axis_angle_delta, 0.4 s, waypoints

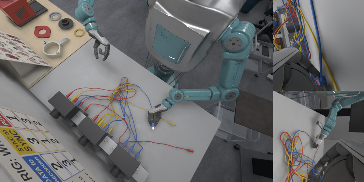R 428 -254 203, 65 24 -72, -35 94 0, 13, tips 15 27 124, 15 67 125, 6 43 74. L 496 194 12, 68 47 -56, -57 82 0, 1, tips 15 -35 124, 16 -58 125, 7 -44 68. Base. Camera 658 155 809, -31 -20 -93, -63 78 4

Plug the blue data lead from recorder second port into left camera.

right position: 0.0 0.0 0.0; rotation: 0.46 -0.56 0.69 0.2; gripper: 1.3; thumb: 0.0 -0.1 0.0; index: 0.0 0.0 0.0; middle: 0.0 0.0 0.0
left position: 0.0 0.0 0.2; gripper: 0.0; thumb: 0.3 -2.2 -0.8; index: 0.4 2.2 -0.9; middle: 0.0 -0.1 -0.5
base: 0.0 0.0 0.0
